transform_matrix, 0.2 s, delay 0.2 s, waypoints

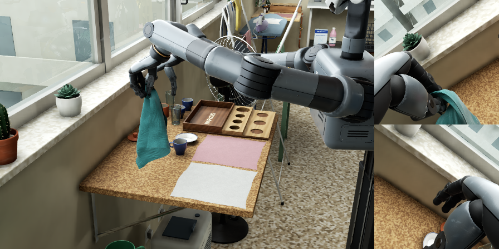R 644 -173 281, 1 9 -100, 98 -20 -1, 73, tips 16 2 124, 28 93 124, 6 91 125, -17 92 122. L 673 -6 336, -2 -9 -100, -98 20 0, 0, tips 16 -39 124, 24 -50 125, 6 -45 123, -13 -48 121. Base. Camera 448 1346 794, 6 -92 -39, -100 -7 0
right matrix: 0.199 0.980 0.012 0.644 0.976 -0.200 0.086 -0.173 0.087 -0.006 -0.996 0.281; gripper: 0.073; thumb: 0.016 0.002 0.124; index: 0.028 0.093 0.124; middle: 0.006 0.091 0.125; ring: -0.017 0.092 0.122
left matrix: -0.198 -0.980 -0.017 0.673 -0.976 0.199 -0.093 -0.006 0.094 -0.002 -0.996 0.336; gripper: 0.000; thumb: 0.016 -0.039 0.124; index: 0.024 -0.050 0.125; middle: 0.006 -0.045 0.123; ring: -0.013 -0.048 0.121
base: 0.000 0.000 0.000

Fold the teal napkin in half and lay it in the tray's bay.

right matrix: 0.199 0.980 0.012 0.645 0.976 -0.200 0.086 -0.174 0.087 -0.006 -0.996 0.280; gripper: 0.078; thumb: 0.016 -0.001 0.123; index: 0.028 0.095 0.124; middle: 0.006 0.094 0.124; ring: -0.017 0.094 0.121
left matrix: -0.199 -0.980 -0.018 0.674 -0.976 0.200 -0.092 -0.006 0.094 -0.001 -0.996 0.335; thumb: 0.022 -0.075 0.106; index: 0.022 -0.028 0.115; middle: 0.006 -0.037 0.119; ring: -0.012 -0.048 0.121
